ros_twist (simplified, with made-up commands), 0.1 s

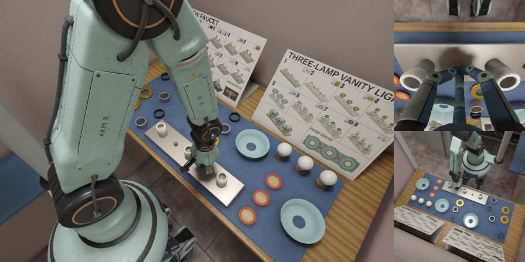R 270 -62 68, 0 0 -100, 50 87 0, 0, tips 0 -7 148, 8 4 148, -6 4 148. Base. Camera 41 -279 743, 39 42 -82, 69 -72 -4

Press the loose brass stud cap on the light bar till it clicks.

twist: {linear: {x: -0.001, y: 0.000, z: -0.036}, angular: {x: 0.00, y: 0.00, z: 0.00}}
gripper: {position: 0.000}
thumb: {thumb_x: 0.000, thumb_y: 0.000, thumb_z: 0.000}
index: {index_x: 0.000, index_y: 0.000, index_z: 0.000}
middle: {middle_x: 0.000, middle_y: 0.000, middle_z: 0.000}
cmd_vel: {linear: {x: 0.000, y: 0.000}, angular: {z: 0.00}}
